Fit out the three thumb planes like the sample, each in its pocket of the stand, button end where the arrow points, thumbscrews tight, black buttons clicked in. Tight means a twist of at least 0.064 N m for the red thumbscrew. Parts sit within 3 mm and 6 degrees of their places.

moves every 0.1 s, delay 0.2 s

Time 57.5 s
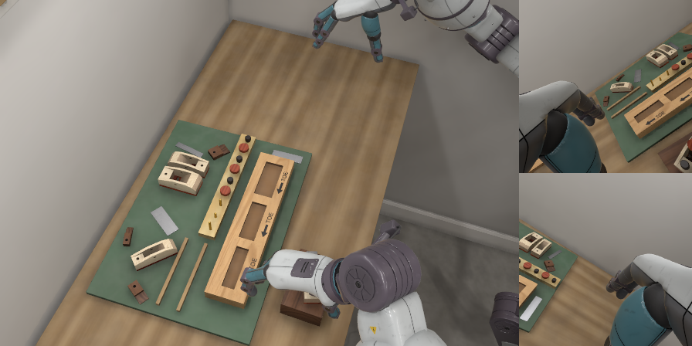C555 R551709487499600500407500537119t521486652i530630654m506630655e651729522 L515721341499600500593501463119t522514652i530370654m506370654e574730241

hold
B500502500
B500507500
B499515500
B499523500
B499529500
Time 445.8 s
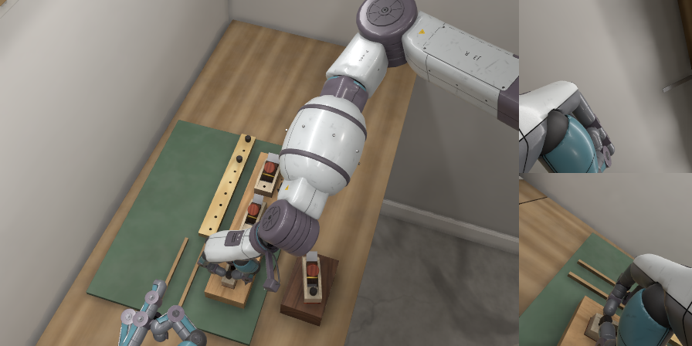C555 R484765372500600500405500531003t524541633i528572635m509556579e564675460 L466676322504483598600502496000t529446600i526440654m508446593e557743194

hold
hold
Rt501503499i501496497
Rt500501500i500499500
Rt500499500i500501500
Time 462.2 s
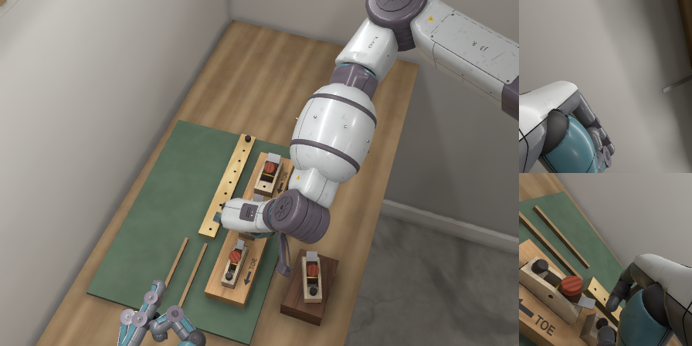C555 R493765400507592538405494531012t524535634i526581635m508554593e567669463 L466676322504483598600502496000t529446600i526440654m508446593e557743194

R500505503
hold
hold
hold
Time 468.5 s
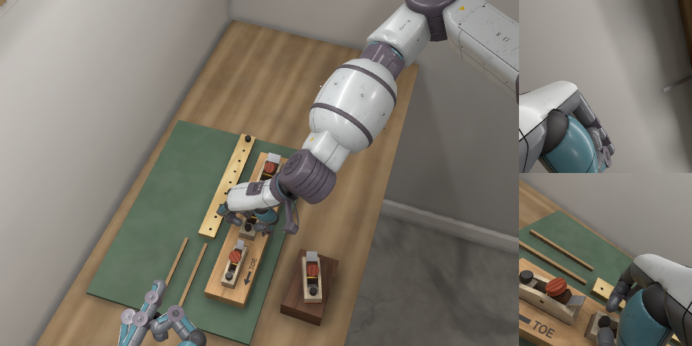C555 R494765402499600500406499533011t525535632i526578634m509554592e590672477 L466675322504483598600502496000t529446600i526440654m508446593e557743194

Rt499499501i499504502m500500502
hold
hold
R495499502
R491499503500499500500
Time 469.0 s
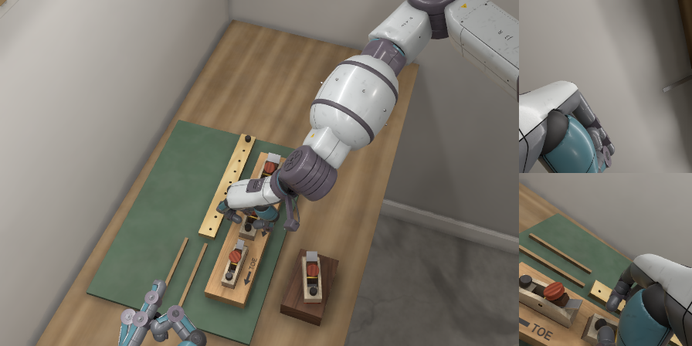C555 R494763402499600500406499533012t524536633i526581636m509554593e590671477 L466676322504483598600502496000t529446600i526440654m508446593e557743194

R488500503
R489503502500498500500
R492506502e496500498
R497507501e498501499
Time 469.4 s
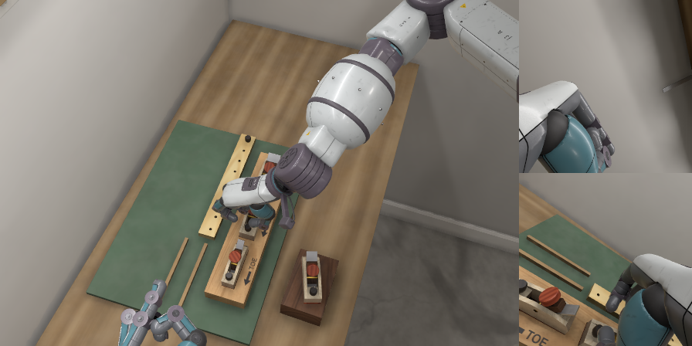C555 R490763403499600500405499531012t524536633i526581636m509554593e589671476 L466676322504483598600502496000t529446600i526440654m508446593e557743194

R500507501e499503499
R501507500e500504500
R500508500e500504500
R500509500e500505500
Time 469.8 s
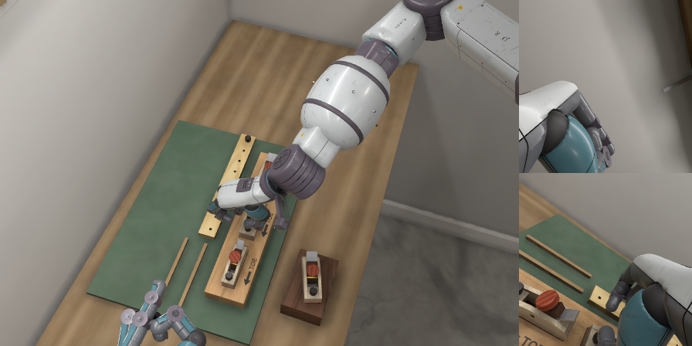C555 R489765403499600500405499531011t524537632i526581636m509554593e588671476 L466675322504483598600502496000t529446600i526440654m508446593e557743194

Rt501498502e500504500
Rt501498503
hold
Rt502497504
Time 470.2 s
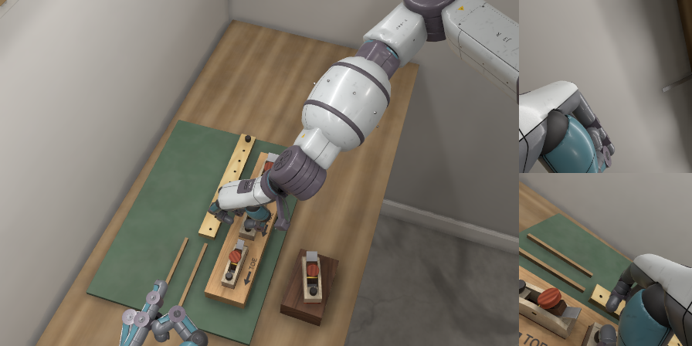C555 R489765403500600500405500531010t523537631i526581636m509554593e588671476 L466676322504483598600502496000t529446600i526440654m508446593e558743194

R499507501t502496505i500501500
R499504501
R500500501t502496505
R501492504t502496504
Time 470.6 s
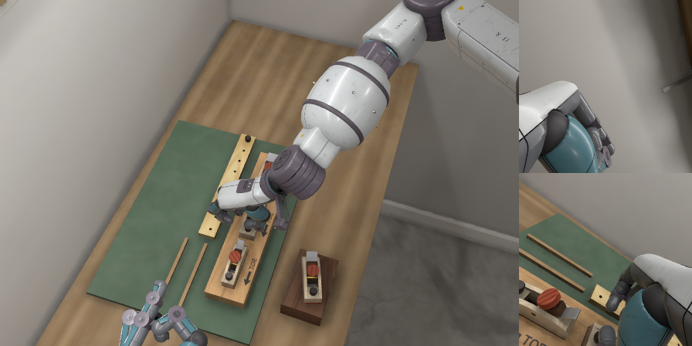C555 R489765403500600500405500531012t524536632i526582636m509554593e588671476 L466676322504483598600502496000t529446600i526440654m508446593e558743194

R501483509t502495503
R501474521t500498500e519482510
R503470533t499501498e527478512
R504473544t499503497e534480514
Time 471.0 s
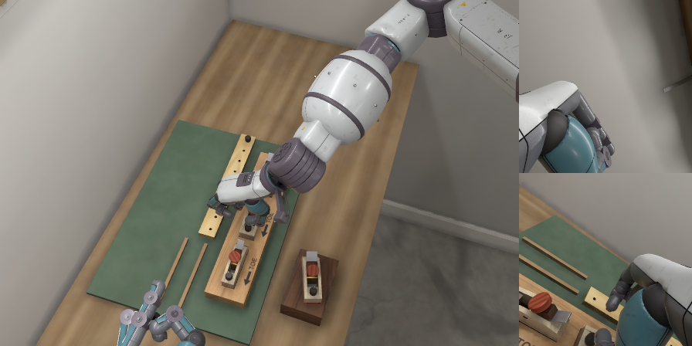C555 R489757409499600500405499531016t525532636i526582636m509554593e592668478 L466675322504483598600502496000t529446600i526440654m508446593e557743194

R504478549499500500500t499502498e537484513
R503487554e537489512
R502492557e535492510
R504498558e532496508
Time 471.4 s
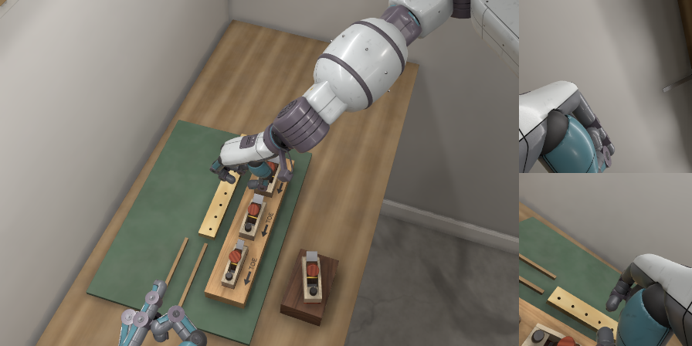C555 R490749427499600500405499531014t524534633i526582636m509554593e606661483 L466675322504483598600502496000t529446600i526440654m508446593e557743194

R504500558e529498506
R504506556e524500504
R504515552500500499500
R503526547
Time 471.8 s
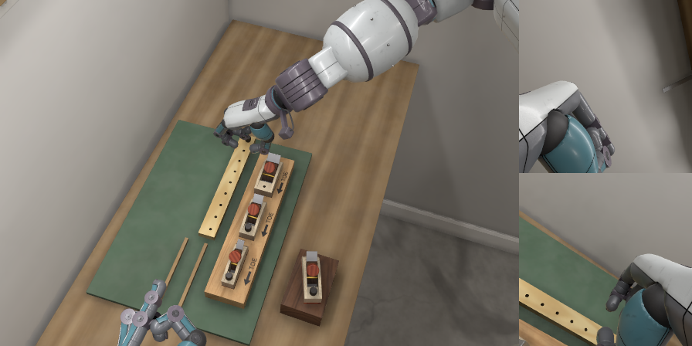C555 R492749450499600500405499531014t524534633i526582636m509554593e618659486 L466675322504483598600502496000t529446600i526440654m508446593e557743194

R502535542
R502539536
R502538530e499511500
R502530520e496508499
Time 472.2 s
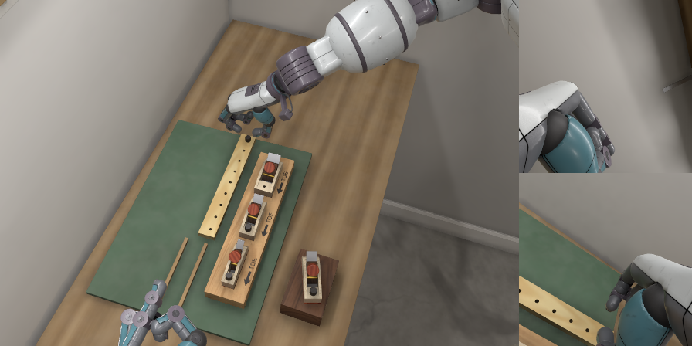C555 R493762468500600499405501531014t524534633i526582636m509554593e621664487 L466676322504483598600502496000t529446600i526440654m508446593e557743194

R501519510
R500507503
hold
hold
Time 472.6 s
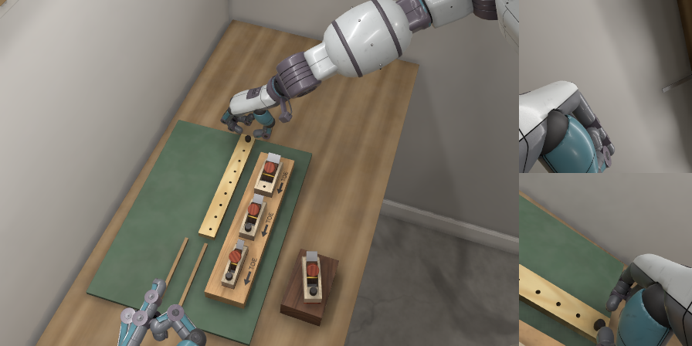C555 R493771474500600500405500531014t524534633i526582636m509554593e620666486 L466675322504483598600502496000t529446600i526440654m508446593e557743194

R500500500
hold
R499503500
R499504500
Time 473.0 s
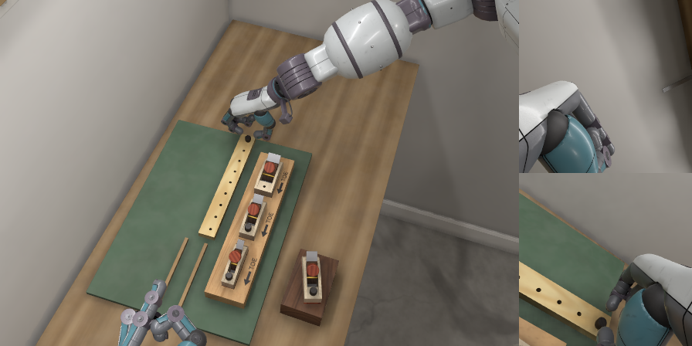C555 R493771474500600500405500531014t524534633i526582636m509554593e620667486 L466675322504483598600502496000t529446600i526440654m508446593e557743194

R499506500
R499506500500501500500
R499507500
R500507500
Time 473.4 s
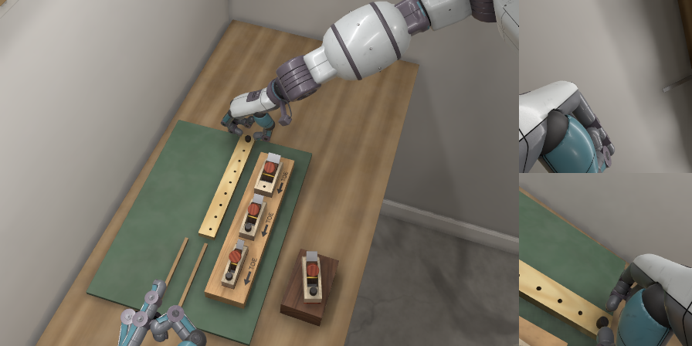C555 R493773474500600500405500531014t524534633i526582636m509554593e619668486 L466676322504483598600502496000t529446600i526440654m508446593e557743194

R500506500
R500505500
R500506500
R500505500
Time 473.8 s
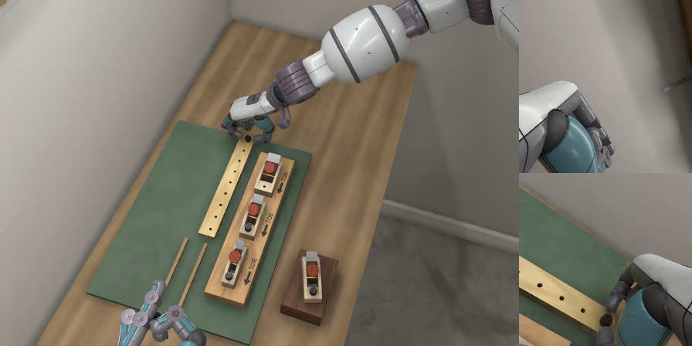C555 R493776474500600500405500532014t524534633i526582636m509554593e618669486 L466675322504483598600502496000t529446600i526440654m508446593e557743194

R500500500
hold
hold
hold
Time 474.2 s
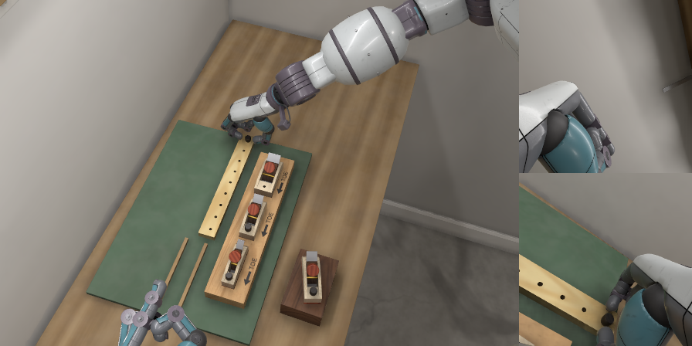C555 R493776474500600500405500532014t524534633i526582635m509554593e618669486 L466676322504483598600502496000t529446600i526440654m508446593e558743194

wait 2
Ri500499500
Rt500503500i501496500
Rt500504500i501495500
Rt500504500i501495500
Rt500503500i500495500
Ri500495500
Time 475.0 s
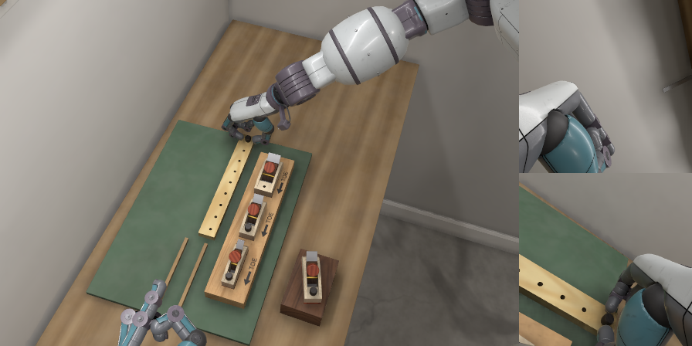C555 R493776474500600500405500532008t524538633i527577635m509554593e618669486 L466676322504483598600502496000t529446600i526440654m508446593e557743194

Rt500502500i500495500
Rt500503500i501495500
Rt500500499i500499499
Rt500502498i500497498m500500497
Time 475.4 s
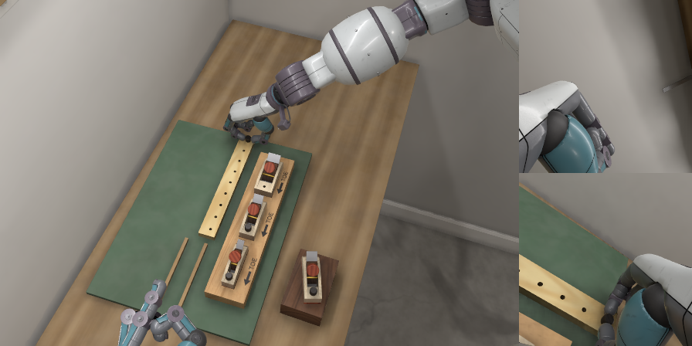C555 R493776474500600500405500532004t524539634i527572636m509554593e618669486 L466675322504483598600502496000t529446600i526440654m508446593e557743194

Rt500503497i500496497m500499496
Ri501496498
Rt501505498i501495498m500500496
Rt501505499m500500496
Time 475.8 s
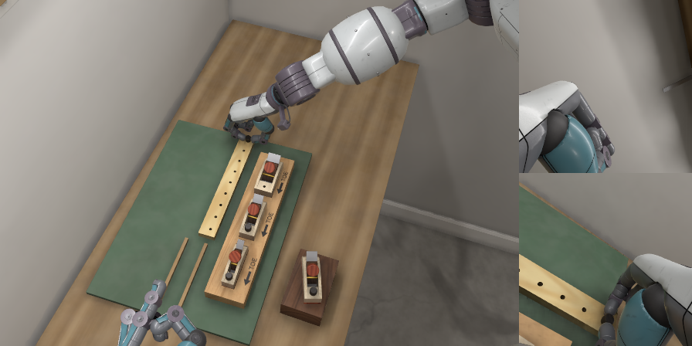C555 R493776474500600500405500532003t524540632i527572635m509553589e618669486 L466676322504483598600502496000t529446600i526440654m508446593e558743194

Rm500500496
Rm500500496
R500499500t500504499m500500496
R500497500
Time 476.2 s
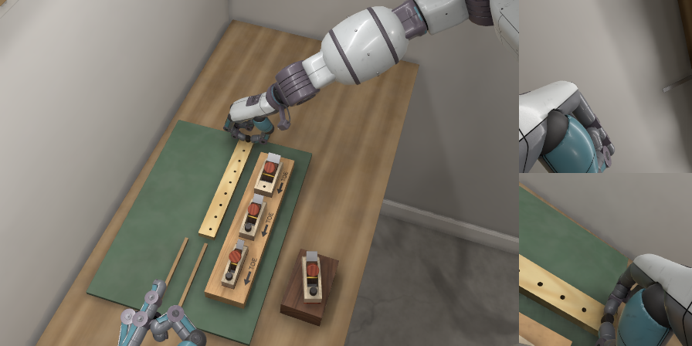C555 R493776474500600500405500532002t525540633i527572635m509554585e618669486 L466676322504483598600502496000t529446600i526440654m508446593e557743194

R500494500m500500497
R500491500
R500488500m500501498
R500485500
